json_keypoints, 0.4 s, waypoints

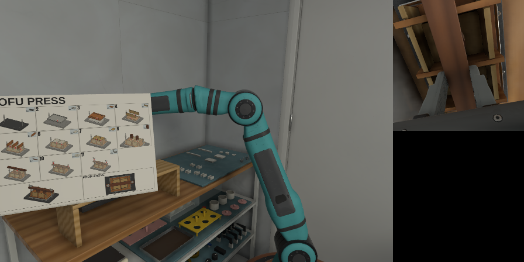R 652 502 123, 1 0 -100, -99 -15 -1, 31. Base. Camera -341 890 489, 73 -65 -22, -66 -75 1
{"arm": {"points": [650.7, 502.3, 243.3, 677.3, 506.1, 123.6, 626.6, 498.3, 123.0]}, "base": [0.0, 0.0, 0.000]}

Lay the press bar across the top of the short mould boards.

{"arm": {"points": [651.4, 502.8, 242.0, 683.7, 507.6, 122.1, 620.1, 497.8, 121.8]}, "base": [0.0, 0.1, 0.001]}
